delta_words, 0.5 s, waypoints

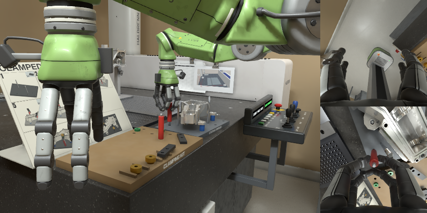R 27 219 1039, 0 100 0, 63 0 -78, 11, tips 19 -12 146, 18 15 146, -18 4 143, -18 -6 143. L -108 132 344, 0 100 0, -9 0 100, 126, tips 18 74 147, 18 -74 147, -18 -74 147, -18 74 147. Base. Camera 1157, 0 20 98, 100 -2 0

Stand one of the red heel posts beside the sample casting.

R down 13 away 1 tipaway 0 close 11t500521489i500468483m500478486r500522487 L right 0 B500500500
